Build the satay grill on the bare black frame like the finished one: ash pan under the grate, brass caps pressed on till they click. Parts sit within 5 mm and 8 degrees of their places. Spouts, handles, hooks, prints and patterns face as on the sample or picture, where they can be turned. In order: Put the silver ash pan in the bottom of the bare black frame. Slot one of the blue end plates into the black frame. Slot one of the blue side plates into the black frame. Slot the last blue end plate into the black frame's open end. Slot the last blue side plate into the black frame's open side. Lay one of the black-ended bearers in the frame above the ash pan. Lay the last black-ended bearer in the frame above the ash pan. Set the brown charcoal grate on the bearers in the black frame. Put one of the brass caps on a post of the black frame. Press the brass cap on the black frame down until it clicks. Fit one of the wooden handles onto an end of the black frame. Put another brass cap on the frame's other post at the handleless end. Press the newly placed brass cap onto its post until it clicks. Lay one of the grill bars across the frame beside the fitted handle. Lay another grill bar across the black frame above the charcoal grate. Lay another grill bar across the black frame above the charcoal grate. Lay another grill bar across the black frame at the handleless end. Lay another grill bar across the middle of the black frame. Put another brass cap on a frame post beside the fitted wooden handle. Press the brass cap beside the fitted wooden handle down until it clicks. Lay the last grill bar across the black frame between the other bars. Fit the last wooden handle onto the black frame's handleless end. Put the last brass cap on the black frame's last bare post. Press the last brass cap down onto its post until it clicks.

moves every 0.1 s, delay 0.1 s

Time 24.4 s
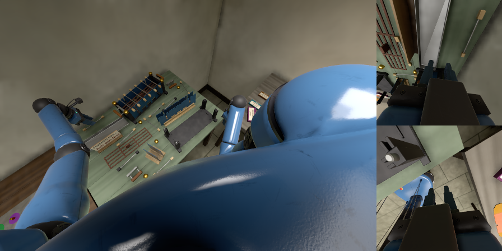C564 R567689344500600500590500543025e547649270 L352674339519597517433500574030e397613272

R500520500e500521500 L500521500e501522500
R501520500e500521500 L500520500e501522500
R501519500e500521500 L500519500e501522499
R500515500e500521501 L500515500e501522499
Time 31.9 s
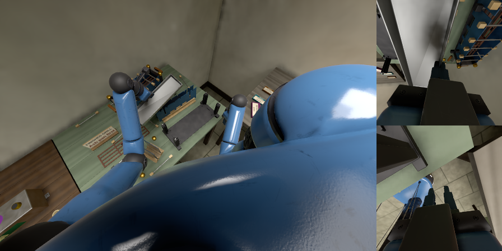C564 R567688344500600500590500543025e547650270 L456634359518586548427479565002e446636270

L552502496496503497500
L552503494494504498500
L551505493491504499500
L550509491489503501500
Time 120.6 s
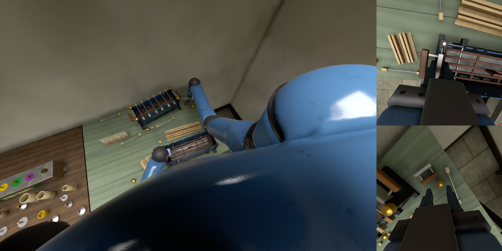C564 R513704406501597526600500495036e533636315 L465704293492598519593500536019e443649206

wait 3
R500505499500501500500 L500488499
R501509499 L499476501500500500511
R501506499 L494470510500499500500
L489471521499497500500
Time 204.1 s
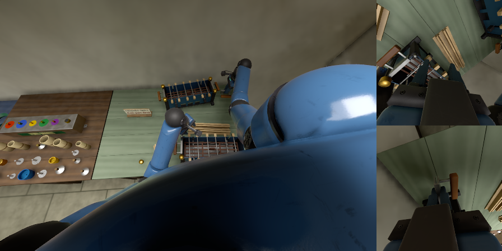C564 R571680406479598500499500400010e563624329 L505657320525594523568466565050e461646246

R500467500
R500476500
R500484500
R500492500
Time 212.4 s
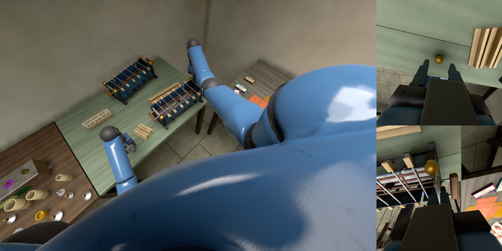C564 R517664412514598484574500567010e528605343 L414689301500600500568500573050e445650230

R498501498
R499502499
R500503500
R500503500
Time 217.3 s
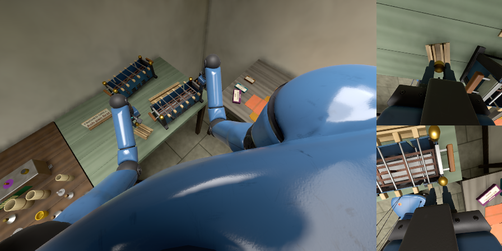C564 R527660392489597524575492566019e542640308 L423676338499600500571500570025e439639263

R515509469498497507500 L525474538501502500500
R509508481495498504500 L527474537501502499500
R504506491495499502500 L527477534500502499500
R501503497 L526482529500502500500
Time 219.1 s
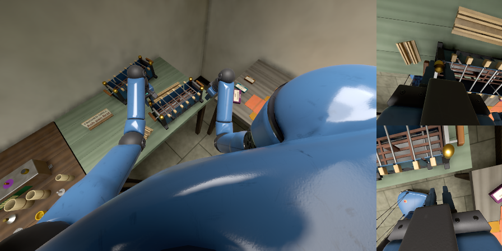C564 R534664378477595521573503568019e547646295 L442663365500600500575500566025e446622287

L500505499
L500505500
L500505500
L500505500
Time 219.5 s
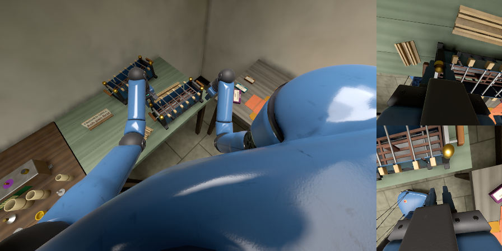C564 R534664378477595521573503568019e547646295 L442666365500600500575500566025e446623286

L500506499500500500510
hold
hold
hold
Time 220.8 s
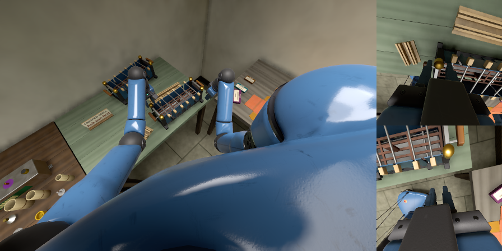C564 R534664378477595521573503568019e547646295 L443663365500600501575500566035e446622287

L513499511
L510503508
L503506503
L500507500
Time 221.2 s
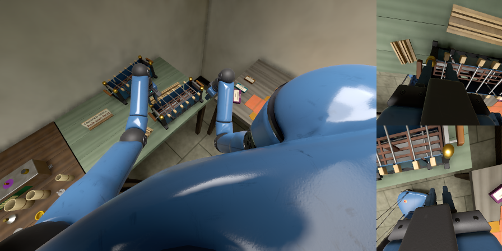C564 R534664378477595521573503568019e546646295 L447663368500600500575500566035e448619289

L499508499
L499512499
L500515500
hold
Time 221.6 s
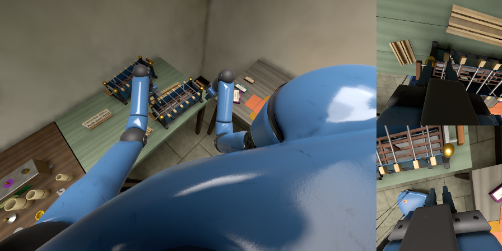C564 R534664379477595521573502568019e546646296 L446664370499600501575500566035e447619291

hold
L499506499
L499499499
L499495499
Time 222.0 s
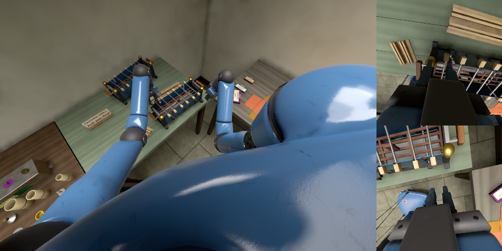C564 R534664378477595521573503568019e547646295 L447664369499600500575501566035e448618290

L497492497
L492495490
L487499487
L490506491
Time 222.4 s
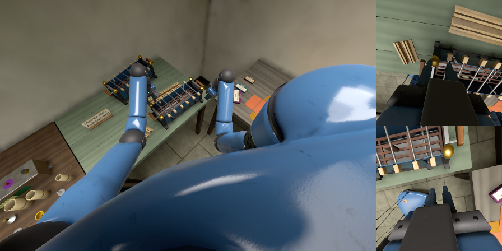C564 R534664378477595521573503568019e546646295 L444662366500600500575500566035e447620289

L496511498
L500513501
L500511500
L500506499
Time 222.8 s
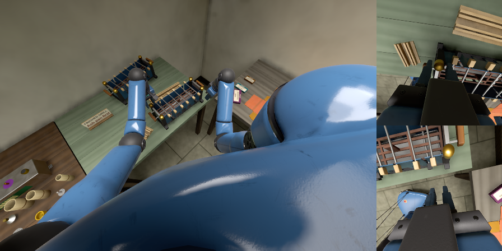C564 R534664378477595521573503568019e547646295 L442667365500600500575500566035e446623286

L500501499
hold
L500499500500500500465
hold
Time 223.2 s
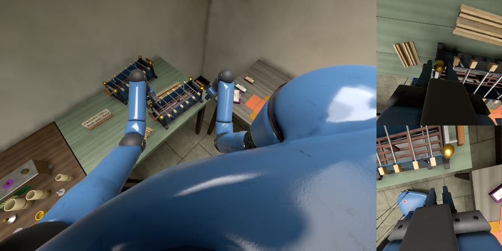C564 R534664378477595521573503568019e547646295 L442668365500600500575500566035e446623286

hold
hold
hold
hold
hold
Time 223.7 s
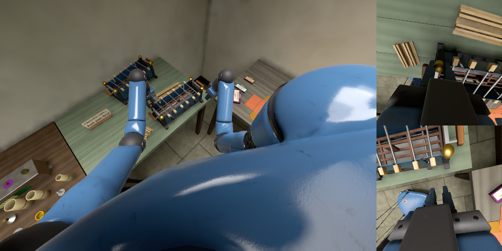C564 R534664378477595521573503568019e547646295 L442668365500600500575500566025e446623286

hold
L500499500
hold
L500498500
hold
hold
L500498499500500500510
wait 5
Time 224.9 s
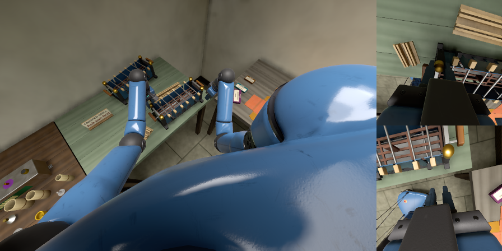C564 R534664378477595521573503568019e547646295 L442668365500600500575500566025e446623286

hold
hold
L500501500
hold
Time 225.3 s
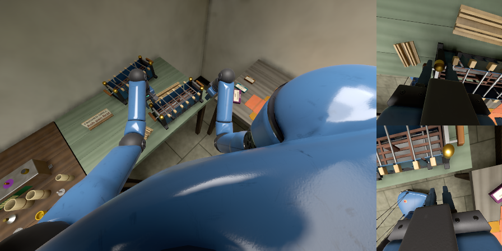C564 R534664378477595521573503568019e547646295 L442667365500600500575500566035e446623286

hold
hold
R491500502500500500510 L500488499
R481501504 L503477498501500501493
R473507505 L517477492503500503500
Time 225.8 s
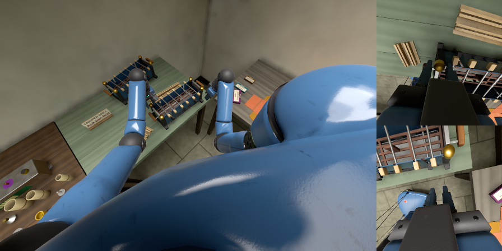C564 R533664379477595521573503568019e546646295 L442665365500600500575500566035e446623286

R472515505499499500500 L533484485504500505500
R483524503 L543492480506499507500
R495531501 L547499478507499507500
R500534500 L547504478507499507500
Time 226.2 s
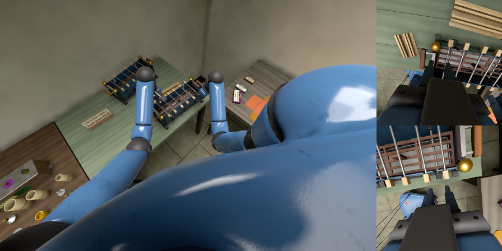C564 R523671381477595520572503569029e544645295 L455658359492599507574501567028e454628280

R499532501 L546507478506499508500
R496526505 L544513479506499507500
R493519508 L541519481506499506500
R492511509 L528528487504500504500
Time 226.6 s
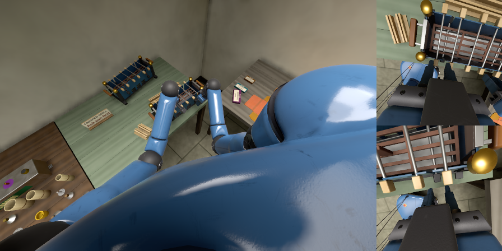C564 R521685382477595520572503569029e543646293 L475661350481597517573502568028e464635269

R492506508 L513536494502500502500
R495502505 L504539498
R498500502 L500538501
L496532504
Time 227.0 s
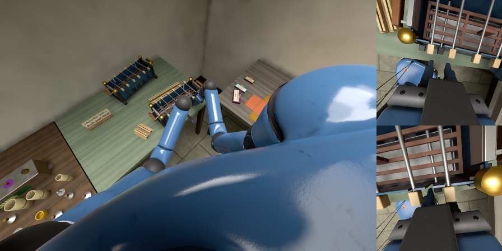C564 R519689385477595520572503569029e542646295 L483676346476595521573503569028e466638262

L493524507
L492515509
L491508509
L494503506
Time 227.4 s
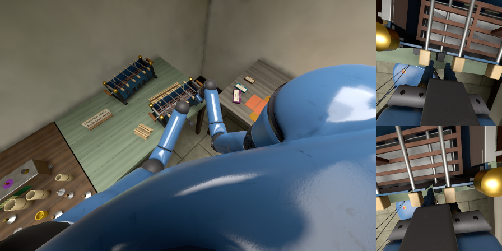C564 R519688385477595520572503569029e542645295 L481688349477595521573503569028e465638263

hold
hold
R500500499500500500471 L500499500500500500472
hold
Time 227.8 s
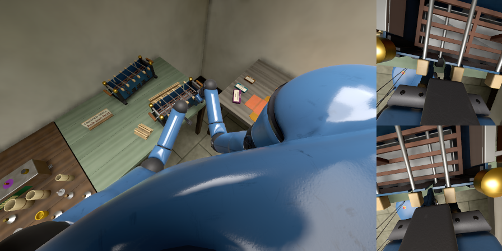C564 R519689385477595520572503569029e542645295 L479688350477595521573503569028e465638263

L500500500
hold
hold
hold
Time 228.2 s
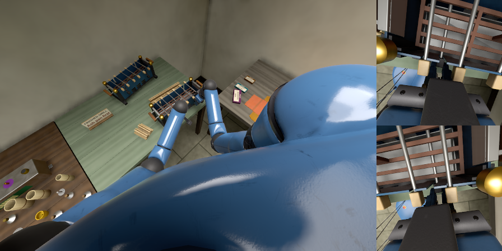C564 R519689385477595520572503569017e543646295 L479689350477595520573503569017e465638264

R501499501500501500512 L502499501500500500512
hold
hold
hold
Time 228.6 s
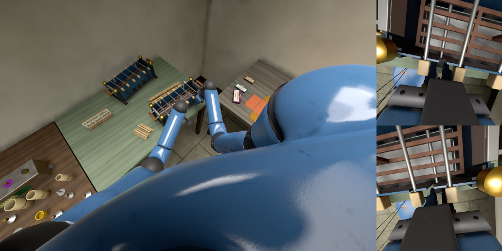C564 R519689385477595520573503569016e543646295 L479689350477595520573503569026e465638264

R501499501
hold
hold
hold
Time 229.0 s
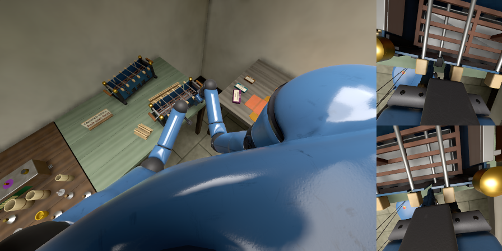C564 R519689385477595520573503568029e542645295 L479689350477595520573503569028e465638264

hold
R505495494501499500500 L506494493
R510489489501499500540 L511486488501501501540
R509477488500500500540 L509472489501501501540
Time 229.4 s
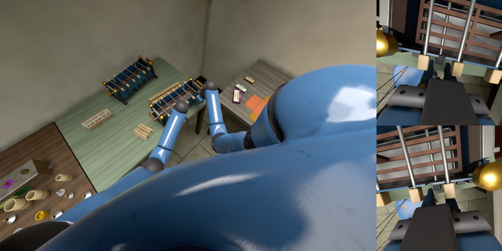C564 R520687383477595521572503569029e543646294 L481687348477595521573503569028e465638263

R506466491500500500540 L505459492500500500540
R503458496500500500540 L500453494500500500540
R503456500500500501540 L494455492502500502540
R512462499503500503530 L483466481505499505540
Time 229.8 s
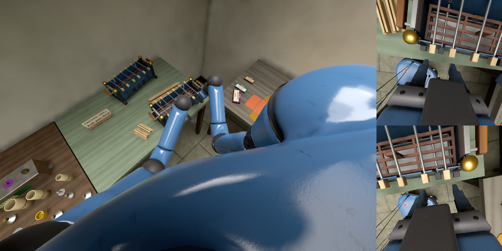C564 R523671381477595521572502569069e543646294 L482669345476594523573502568060e466638262

R523469497505500505500 L473479469508499508527
R529479495506500506500 L468486462510500510500
R528487495506500506500 L467490461510500510500
R521493497505500505500 L470493465509499509500
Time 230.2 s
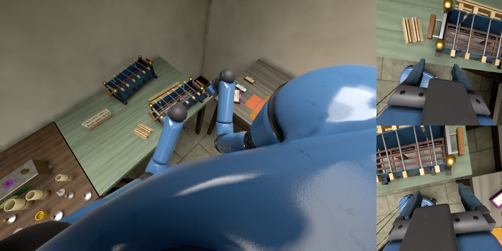C564 R533660379469591528572503569094e547646294 L471660331466587534573502569072e462644250

R513496499503500503500 L474495471507499508500
R506499500 L481497479505500506500
R502500501 L488498487504500504500
L494499494
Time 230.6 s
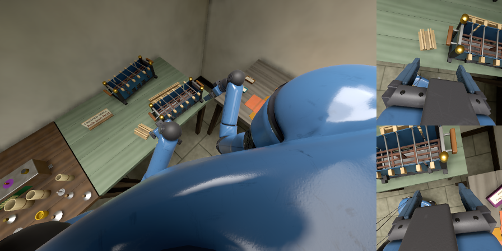C564 R538658379466588532572503569094e549647292 L461657320457580543572502569094e455649234

L498500498
L500500500500500501500
L500500500
hold
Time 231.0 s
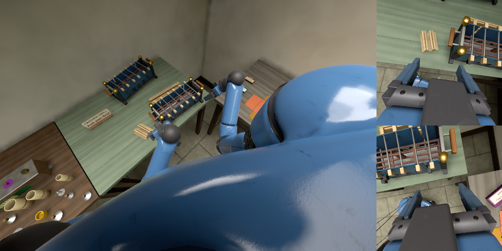C564 R538658379466589532572503569094e549647292 L460657319456578544572502569094e454649231

hold
hold
hold
hold
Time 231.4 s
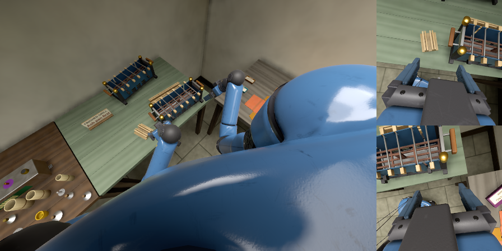C564 R538658379466589532572503569094e549646292 L460657319456578543572502569094e454649231

hold
hold
hold
hold
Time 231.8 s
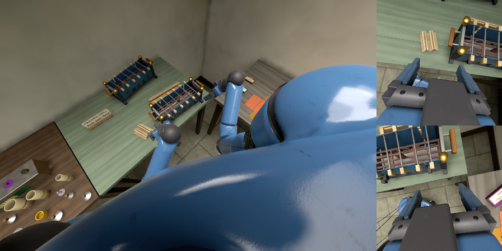C564 R538658379466589532572503569094e549646292 L460657319456578543572502569094e454649231

done
